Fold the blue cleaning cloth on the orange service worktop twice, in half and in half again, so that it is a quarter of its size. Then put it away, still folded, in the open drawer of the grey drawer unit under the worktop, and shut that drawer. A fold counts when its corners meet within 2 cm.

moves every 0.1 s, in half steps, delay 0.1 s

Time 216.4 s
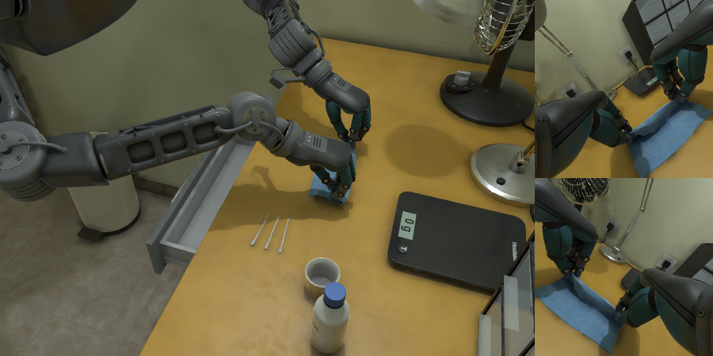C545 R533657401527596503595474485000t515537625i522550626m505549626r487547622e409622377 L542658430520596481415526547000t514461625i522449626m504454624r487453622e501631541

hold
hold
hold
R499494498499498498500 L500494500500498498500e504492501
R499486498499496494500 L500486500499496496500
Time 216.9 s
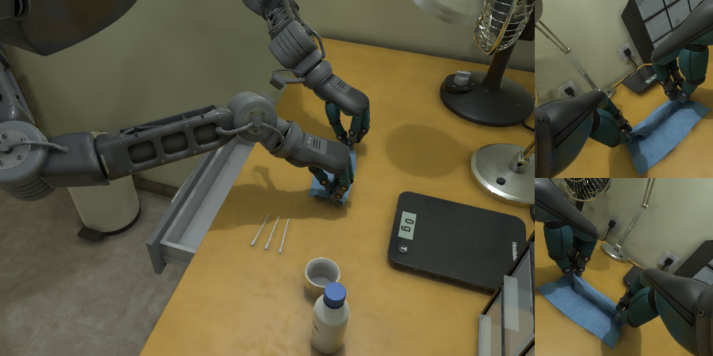C545 R532658401525597503596476485000t515537625i522550626m505549626r487547622e409622377 L542659430518597482415525547000t514461625i522449626m504454624r487453622e501630541

R499480498498494489500 L500480500496494491500
R494480499498494489500 L496478501494492490500
R485484503498494489500e475496486 L482484508495494488500
R476490505498498489500e467500484 L469488511495498488500
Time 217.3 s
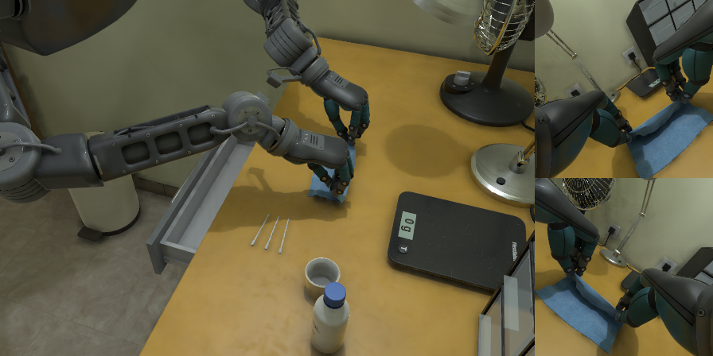C545 R532655401531595503595470489000t515538625i522550626m505549626r487547622e407622375 L541656430523595480415530543000t514461625i522449626m504454624r487453622e501630541

R471494508500500490500 L467496511496500491500
R476498507500500492500 L471498510497500493500
R487498503 L483498504
hold
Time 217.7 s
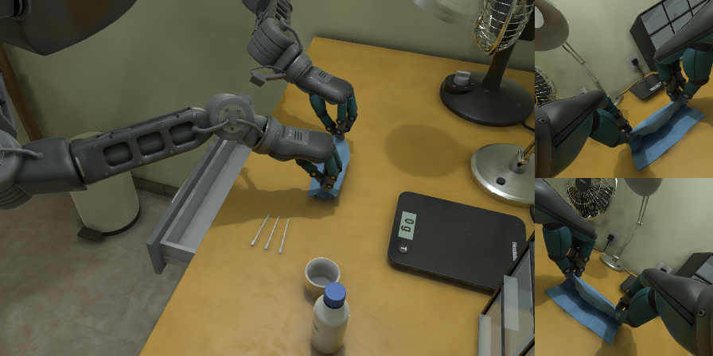C545 R527653402538593503592463490000t515538625i522550626m505549626r487547622e400623373 L535654432530592477417537541000t514461625i522449626m504454624r487453622e500632544

hold
hold
hold
R500506498501498506500 L502506500503498507500
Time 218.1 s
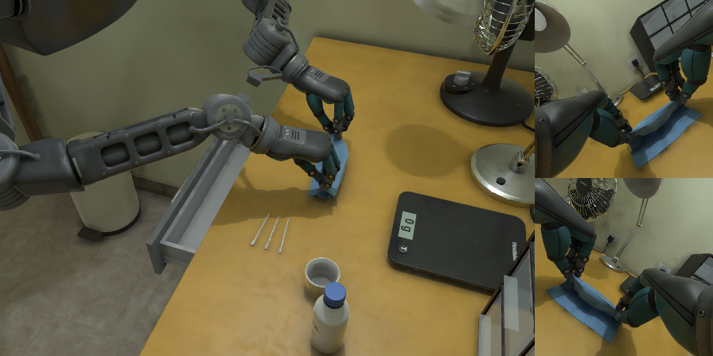C545 R527653403538593503592463490000t515538625i522550626m505549626r487547622e400623373 L535654432530593477417537541000t514461625i522449626m504454624r487453622e500633544

R503512497501498513500 L504510501505498512500
R505514495502498519500 L506514499508498516500
R507518496503498523500 L509518498509498521500
R512522495502500527500 L513520497511498525500
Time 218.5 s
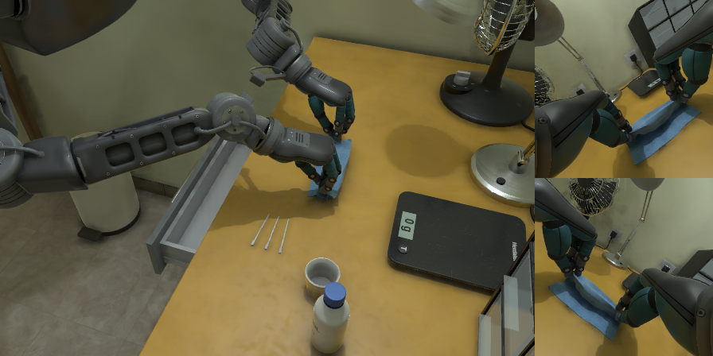C545 R527655402530595504595470491000t515538625i522550626m505549626r487547622e403621373 L535656432524595481414530541000t514461625i523449626m504454624r487453622e500632542

R516522493501500529500 L517520498512500526500
R518518494502500527500 L519518496511500523500
R518516494503500523500 L519516496509500521500
R516512493502500517500 L515512497508500516500e504484482
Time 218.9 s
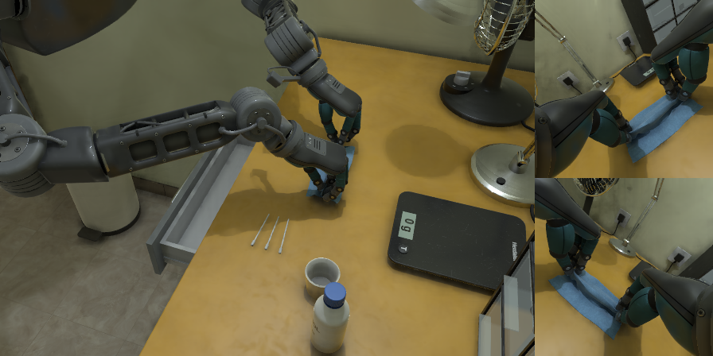C545 R529659402512599506599489491000t515538625i522550626m505549626r487547622e411618377 L537660431507599489410511542000t514461625i523449626m504454624r487453622e500630537

R514508495501500513500 L513508499505500512500
hold
hold
R499502498
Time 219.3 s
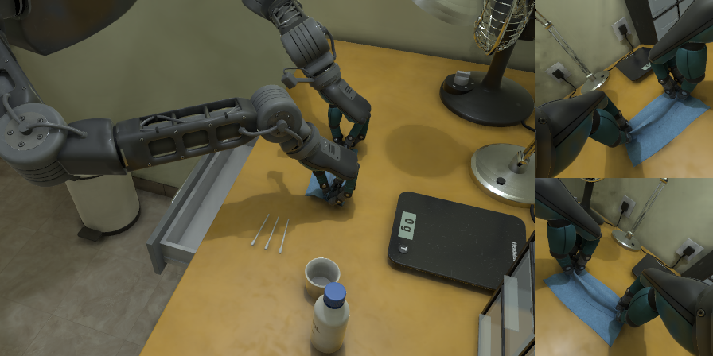C545 R532661401503600507600498491000t515538625i522550626m505549626r487547622e417617380 L540662430499600493409502542000t514461625i523449626m504454624r487453622e500628534

hold
hold
R498504500496502501500 L502504500504504499500
R498508500493502503500 L502508500507506497500
